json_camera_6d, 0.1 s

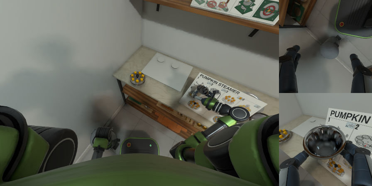R 422 -1 696, -1 -51 86, 100 -1 1, 56, tips 0 -38 145, 12 37 147, -12 35 146. L -227 361 794, -8 23 97, 4 97 -23, 126, tips 0 75 145, 12 -74 147, -12 -74 147. Base. Camera 1645, 0 -50 -87
{"right": {"position": [0.422, -0.001, 0.696], "rotation": [-0.006, -0.862, -0.506, 1.000, -0.012, 0.009], "gripper": 0.056, "thumb": [0.000, -0.038, 0.145], "index": [0.012, 0.037, 0.147], "middle": [-0.012, 0.035, 0.146]}, "left": {"position": [-0.227, 0.361, 0.794], "rotation": [0.996, -0.020, 0.091, 0.041, 0.972, -0.232], "gripper": 0.126, "thumb": [0.000, 0.075, 0.145], "index": [0.012, -0.074, 0.147], "middle": [-0.012, -0.074, 0.147]}, "base": [0.000, 0.000, 0.000]}

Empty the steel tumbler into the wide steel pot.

{"right": {"position": [0.484, 0.021, 0.664], "rotation": [0.071, -0.858, -0.509, 0.989, 0.126, -0.074], "gripper": 0.041, "thumb": [0.000, -0.017, 0.140], "index": [0.012, 0.018, 0.143], "middle": [-0.012, 0.016, 0.142]}, "left": {"position": [-0.228, 0.361, 0.794], "rotation": [0.996, -0.020, 0.091, 0.041, 0.972, -0.232], "gripper": 0.126, "thumb": [0.000, 0.075, 0.145], "index": [0.012, -0.074, 0.147], "middle": [-0.012, -0.074, 0.147]}, "base": [0.000, 0.000, 0.000]}
